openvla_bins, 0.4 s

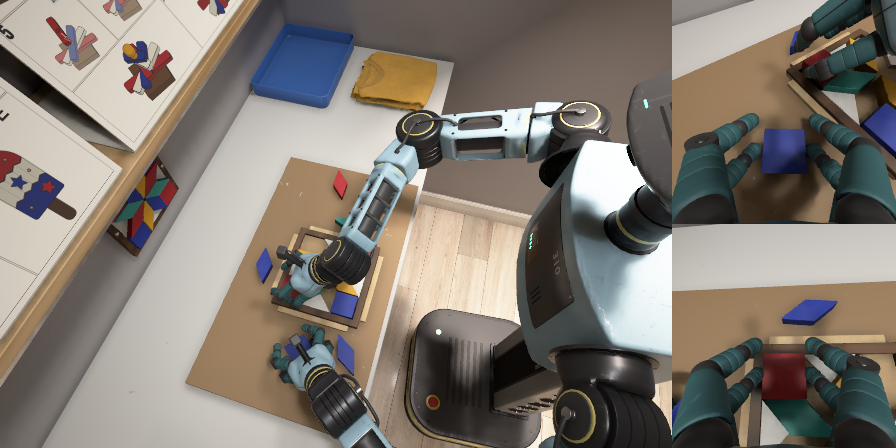R -107 129 887, -57 29 77, 30 -80 52, 43, tips 19 -30 131, 19 30 131, -19 31 131, -19 -31 131. L -81 250 831, -39 -17 91, 82 -51 26, 51, tips 19 33 131, 19 -34 131, -19 -34 131, -19 33 131. Base. Camera 1743, -4 -50 -87

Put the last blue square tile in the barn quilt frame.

126 131 129 126 127 129 130 128 123 128 128 133 128 128 134 129 128 122 129 128 128 128 128 128 128 42 128 117 126 128 145 123 128 146 123 128 110 123 128 128 128
